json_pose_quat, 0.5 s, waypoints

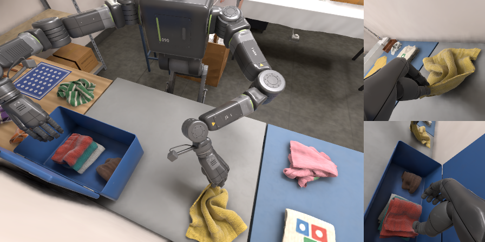R 604 -290 1012, -3 -8 -100, 40 91 -9, 53, tips 15 12 124, 21 80 126, 4 80 125, -12 81 121, -27 83 110. L 616 287 877, 11 14 -98, -63 -76 -18, 0, tips 13 -41 126, 17 -55 127, 3 -52 127, -13 -47 122, -28 -49 109. Base. Camera 786 221 1514, -53 -14 -84, -25 97 0
{"right": {"position": [0.604, -0.290, 1.012], "rotation": [0.008, -0.203, -0.978, 0.044], "gripper": 0.053, "thumb": [0.015, 0.012, 0.124], "index": [0.021, 0.080, 0.126], "middle": [0.004, 0.080, 0.125], "ring": [-0.012, 0.081, 0.121], "little": [-0.027, 0.083, 0.110]}, "left": {"position": [0.616, 0.287, 0.877], "rotation": [0.083, -0.937, 0.337, -0.030], "gripper": 0.000, "thumb": [0.013, -0.041, 0.126], "index": [0.017, -0.055, 0.127], "middle": [0.003, -0.052, 0.127], "ring": [-0.013, -0.047, 0.122], "little": [-0.028, -0.049, 0.109]}, "base": [0.000, 0.000, 0.000]}

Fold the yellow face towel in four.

{"right": {"position": [0.600, -0.281, 1.017], "rotation": [0.027, -0.236, -0.971, 0.027], "gripper": 0.040, "thumb": [0.015, 0.020, 0.124], "index": [0.021, 0.073, 0.126], "middle": [0.004, 0.074, 0.125], "ring": [-0.012, 0.074, 0.121], "little": [-0.027, 0.074, 0.110]}, "left": {"position": [0.613, 0.281, 0.900], "rotation": [0.073, -0.931, 0.357, -0.025], "thumb": [0.018, -0.069, 0.115], "index": [0.019, -0.036, 0.119], "middle": [0.004, -0.041, 0.121]}, "base": [-0.001, 0.000, 0.000]}
